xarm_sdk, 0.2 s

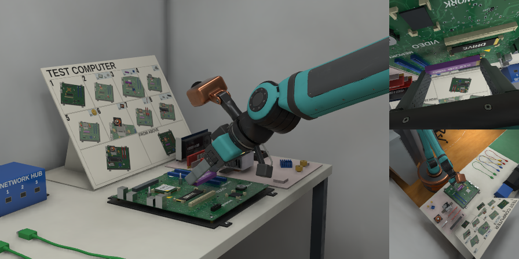R 695 205 52, 63 36 -69, -50 87 0, 79. Camera -272 720 388, 87 -44 -22, -46 -89 -1
arm.set_servo_cartesian([694.9, 205.1, 52.0, -179.7, 46.0, -149.9])
arm.set_gripper_position(609)

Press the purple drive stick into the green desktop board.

arm.set_servo_cartesian([684.6, 237.9, 46.6, -180.1, 46.1, -150.0])
arm.set_gripper_position(535)
